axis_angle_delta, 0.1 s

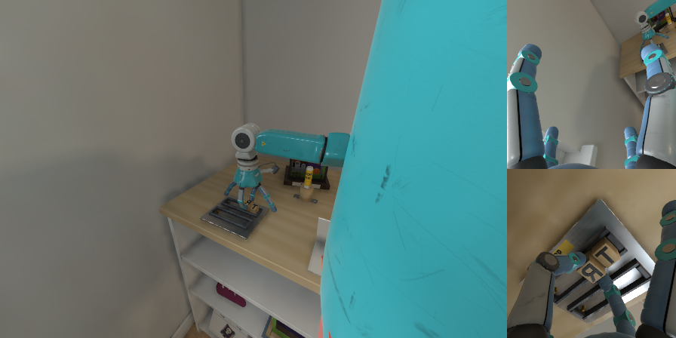R 376 -469 39, 0 -1 -100, -3 100 -1, 23, tips 0 -18 123, 88 0 115, 0 18 123, -88 0 115. L 410 291 410, 36 -93 -7, -92 -37 11, 126, tips 0 73 123, 73 0 123, 0 -73 123, -73 0 123. Base. Head -59 25. Camera 123 -79 375, 47 -78 -42, -86 -51 0

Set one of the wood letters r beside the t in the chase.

right position: -0.1 0.0 -0.6; gripper: 0.8; thumb: 0.0 0.3 -0.1; index: 0.0 0.0 0.0; middle: 0.0 -0.4 -0.1; ring: 0.0 0.0 0.0
left position: 0.0 0.0 0.0
base: 0.0 0.0 0.0
